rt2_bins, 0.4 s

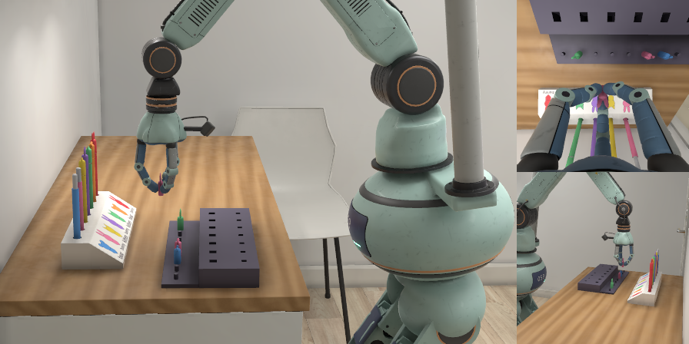R 463 43 119, 1 0 -100, 52 86 1, 5, tips 0 -10 145, 9 4 146, -11 6 146. Base. Camera 414 1594 558, -9 -96 -26, -100 9 2

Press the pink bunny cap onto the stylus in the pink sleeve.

0 176 150 173 128 128 128 255 128 128 128 128 128 128 128 128 128 128 128 128
